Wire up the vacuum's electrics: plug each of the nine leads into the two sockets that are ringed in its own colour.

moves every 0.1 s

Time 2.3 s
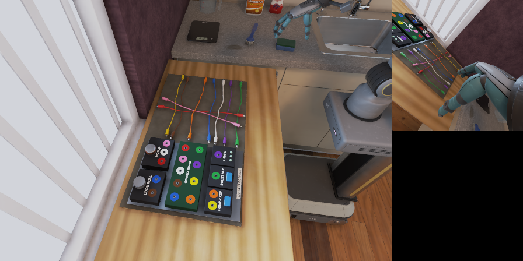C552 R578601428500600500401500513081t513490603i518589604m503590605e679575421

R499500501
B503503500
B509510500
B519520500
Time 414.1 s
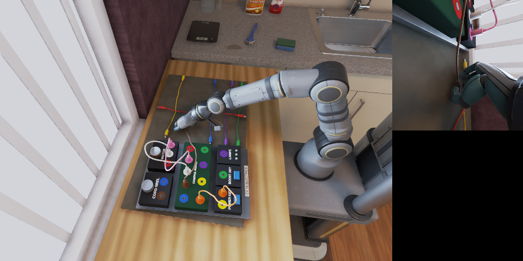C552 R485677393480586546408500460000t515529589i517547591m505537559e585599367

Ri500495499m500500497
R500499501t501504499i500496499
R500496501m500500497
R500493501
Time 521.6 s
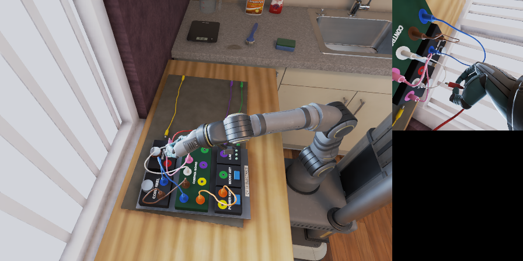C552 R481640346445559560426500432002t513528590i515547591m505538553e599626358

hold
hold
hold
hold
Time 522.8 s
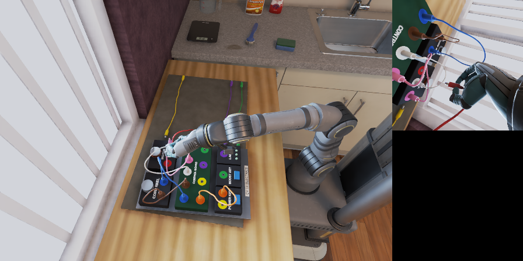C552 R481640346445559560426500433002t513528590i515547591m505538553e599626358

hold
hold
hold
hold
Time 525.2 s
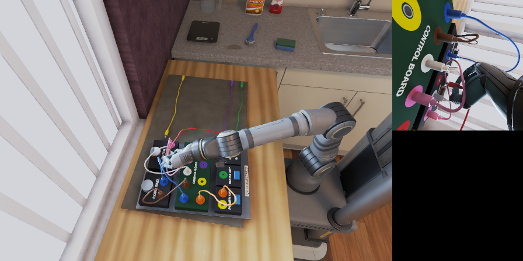C552 R477659347442559556426492433002t513528590i515547591m505538553e598626358

R499512501
R499507501
hold
hold
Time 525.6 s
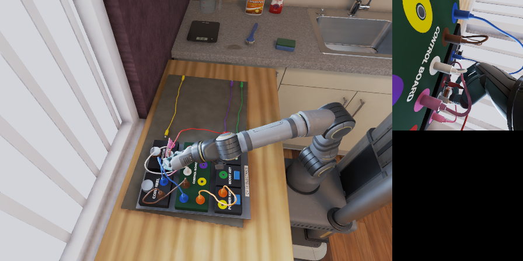C552 R476661347442559556426492433002t513528590i515547591m505538553e598627358

hold
hold
R498501500500500501500
R497502500501500501500
R495503500
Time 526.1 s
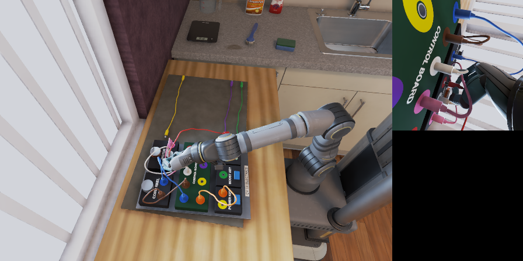C552 R476662347442558556426492433002t513528590i515547591m505538553e597627357

R494502501
R493501501
R493500501
hold
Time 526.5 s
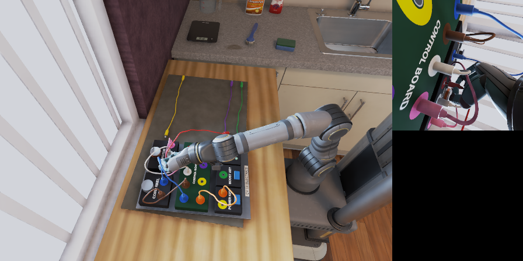C552 R474662347442558557427492433002t513528590i515547591m505538553e596627357

R497500501
hold
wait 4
R500500502
R500502502
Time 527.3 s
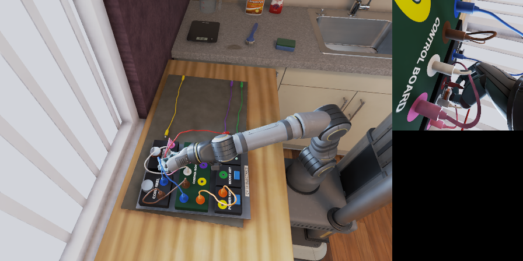C552 R473662347442558557427492433002t513528590i515547591m505538553e595627357

hold
R501503501
R501503501
R501503501
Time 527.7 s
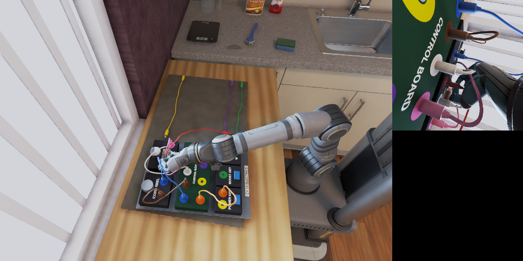C552 R474663347442558557427492433002t513528590i515547591m505538553e595627357

Rt502507497i501493497
R500502501t502508497i501492496
Rt503510496i502491495
Rt503511495i502490494
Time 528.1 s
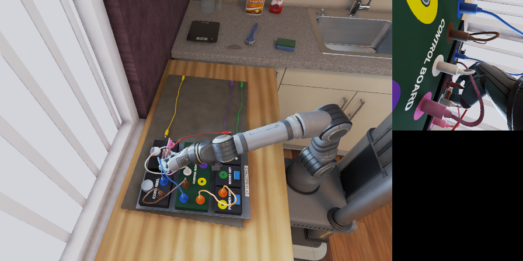C552 R474663347442558557426492433002t513528590i515547591m505538553e595627357

Rt503512495i503489494
Rt503513493i502487492
hold
hold
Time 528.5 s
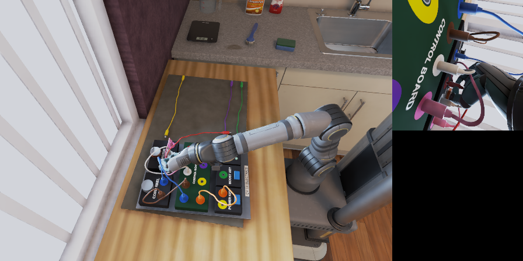C552 R474663347442558557426492433002t514528590i515547591m505538553e595627357

hold
hold
hold
R499500501
R499499501
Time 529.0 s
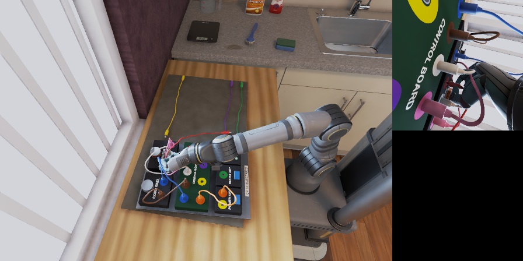C552 R474663347442558557426492433002t514528590i515547591m505538553e595627357

R499497501
R500495500
R500494500t502510496i502491495
R500495500t501506498i501494497
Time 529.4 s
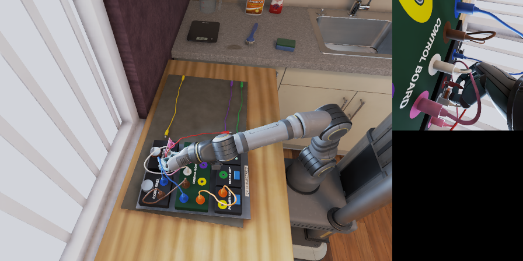C552 R474662347442558557427492433002t514528590i516547591m505538553e596627357

hold
hold
hold
hold
hold
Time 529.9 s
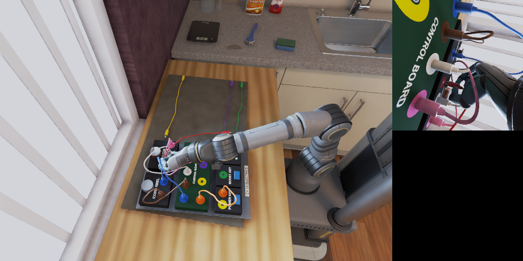C552 R474662347442558557427492433002t514528591i515547592m505538553e596627357

R500499502498500496500
R500500502496500491500
R499500502495500487500
R499501501495500485500
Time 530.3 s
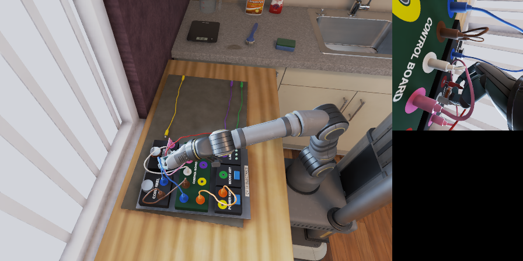C552 R474662347448566555426497433002t514528591i515547592m505538553e594628357

R500500500495500485500
R500501500495500486500
R500501500496499490500
R500502500
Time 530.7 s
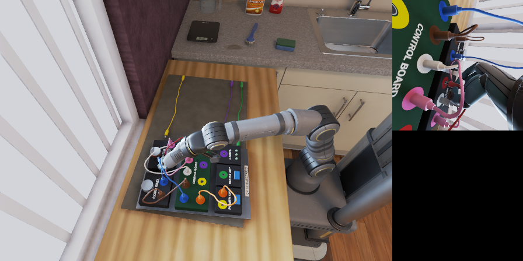C552 R474663347458575551426504433002t514528591i515547592m505538553e589630358

R500503501
R500503500
R499503500
R499503500
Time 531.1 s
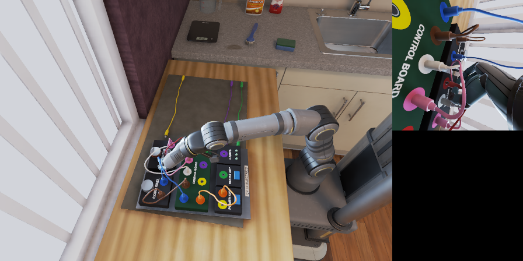C552 R474663347458576550426504433002t514528590i515547592m505538553e588630358

Rt501508497i501493497
Rt502509496i502492496
Rt503510496i502491495
Rt503511495i502489494
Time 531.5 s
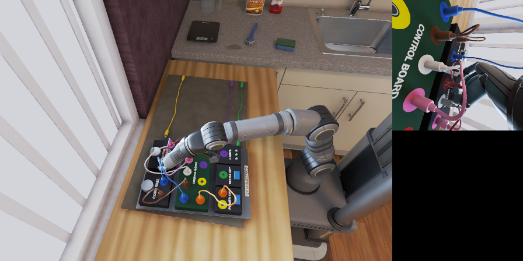C552 R474663347458576550426504433002t513528590i517547592m505538553e588630358

Rt503512494i501488493
Rt503514493i501487492
R500501501
R499499501
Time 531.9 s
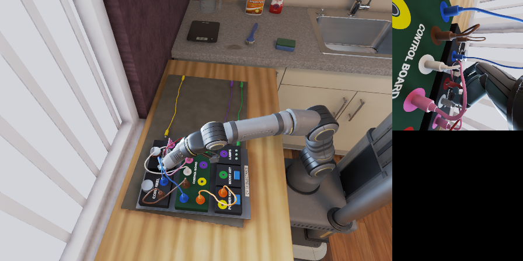C552 R474664347458576550426504433001t513528590i516547592m505538553e588630358

R499497500500500502500
R500497500502500506500
R500497500503500510500t503510495i502491495
R501498501504501512500t503506497i501494497
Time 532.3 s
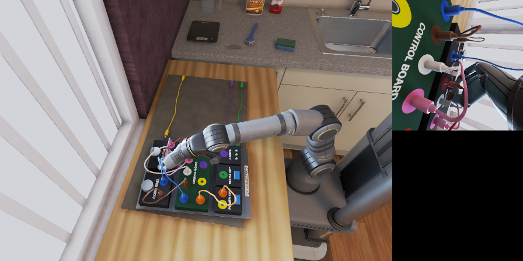C552 R474663347453572552426501433002t514528590i517547592m505538553e590629358

R501499501504500513500
R501499501504500513500
R500499501504500513500
R500499501504500513500
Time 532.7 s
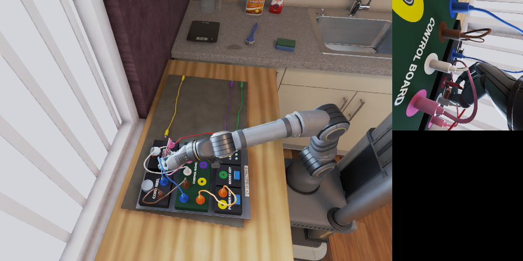C552 R474662347444561556426493433002t515528590i515547592m505538553e594628357

R500499500503500510500
hold
R500500500
hold
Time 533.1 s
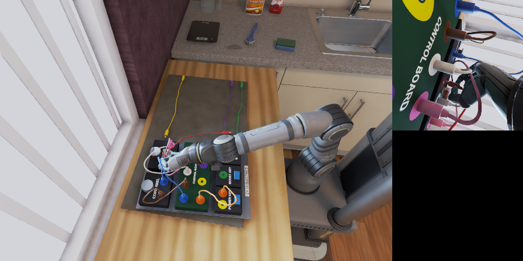C552 R474662347440556557427489433002t515528590i515547592m505538553e596627357

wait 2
R500500502
R501500502
R501501502
R500501502
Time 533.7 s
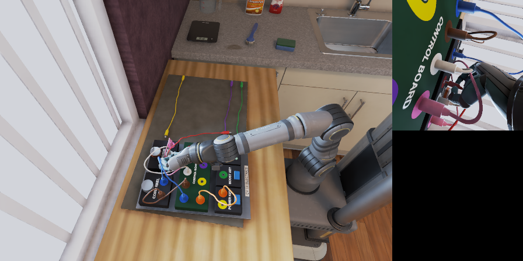C552 R474662347440556557427489433002t515528590i515547592m505538553e596627357

R500502501
R500503501
R500503501
R499503501
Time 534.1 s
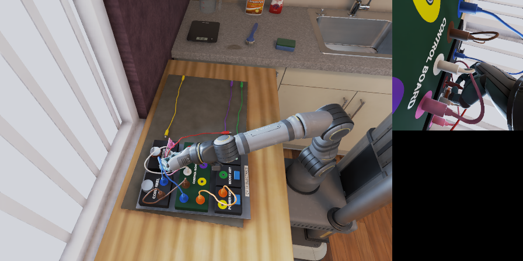C552 R474663347440556557427489433002t515528590i515547592m505538553e597627357

Rt500508497i501493496
R499502501t501509496i502492495
Rt501510496i502491495
Rt502512495i502490494
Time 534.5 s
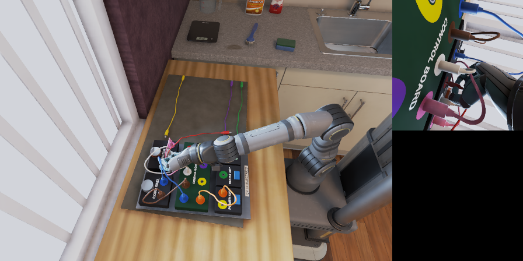C552 R474663347439556557427489433002t514528590i517547592m505538553e596627357

Rt502513494i501488493
Rt502514493i501487492
hold
hold
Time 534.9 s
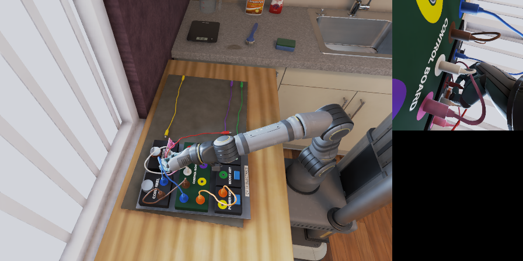C552 R474663347439556557427489433001t513529590i516547592m505538553e596627357

hold
R499500501498500499500
R500500501497500497500
R500500501497500496500
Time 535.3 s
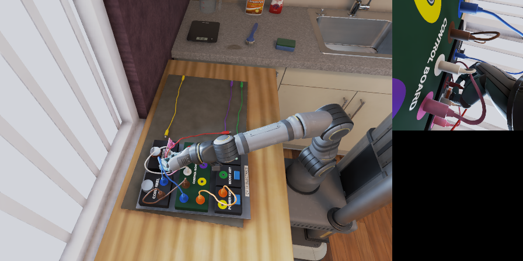C552 R474663347440557556427489433001t514529590i515547592m505538553e596627357

hold
R500500501498500498500t502510496i502490495
Rt502508496i502491495
Rt502510495i502490494
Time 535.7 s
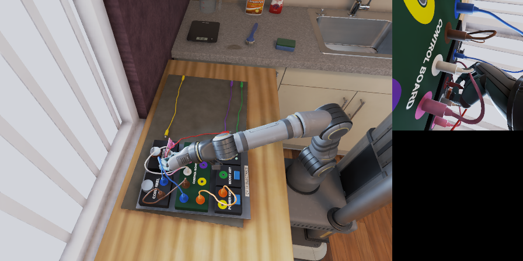C552 R474663347442560554426489433001t514529590i516547592m505538553e596627357

R499501501t502511494i502489493
Rt502513494i501487492
Rt502514493i501486491
Rt503514493
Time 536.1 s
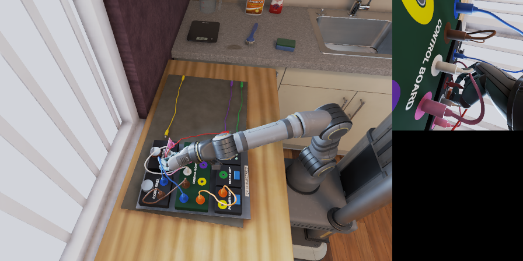C552 R474663347442561554426489433001t513529590i516547592m505538553e596627357

Rt504517490i503483488
Rt504522485i504479483
Rt505523485
R499502501
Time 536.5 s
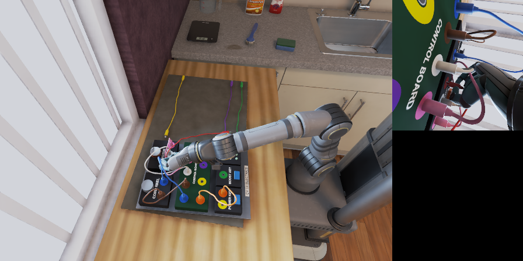C552 R474663347442561554426489433001t513529590i515547592m505538553e596627357

R499503501
R499504501
R499506502
R499507502
